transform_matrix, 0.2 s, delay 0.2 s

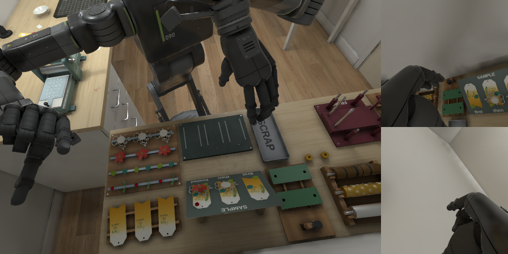R 487 -403 511, 98 -14 16, 4 86 51, 72, tips 15 -12 123, 15 106 124, 6 44 75, -10 40 66, -21 39 60. L 467 -60 400, 0 0 -100, -100 0 0, 96, tips 15 12 123, 21 -106 124, 4 -106 125, -13 -107 122, -28 -104 102. Base. Camera 664 -251 747, -48 18 -86, 49 87 -9
right matrix: 0.209 0.036 0.977 0.487 0.488 0.862 -0.136 -0.403 -0.847 0.505 0.163 0.511; gripper: 0.072; thumb: 0.015 -0.012 0.123; index: 0.015 0.106 0.124; middle: 0.006 0.044 0.075; ring: -0.010 0.040 0.066; little: -0.021 0.039 0.060
left matrix: 0.001 -1.000 0.001 0.467 -1.000 -0.001 -0.001 -0.060 0.001 -0.001 -1.000 0.400; gripper: 0.096; thumb: 0.015 0.012 0.123; index: 0.021 -0.106 0.124; middle: 0.004 -0.106 0.125; ring: -0.013 -0.107 0.122; little: -0.028 -0.104 0.102
base: 0.000 0.000 0.000

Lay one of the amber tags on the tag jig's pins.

right matrix: -0.262 0.309 0.914 0.537 0.521 0.843 -0.136 -0.374 -0.813 0.441 -0.382 0.400; index: 0.016 0.106 0.124; little: -0.021 0.038 0.060
left matrix: 0.001 -1.000 0.001 0.468 -1.000 -0.001 -0.001 -0.059 0.001 -0.001 -1.000 0.400
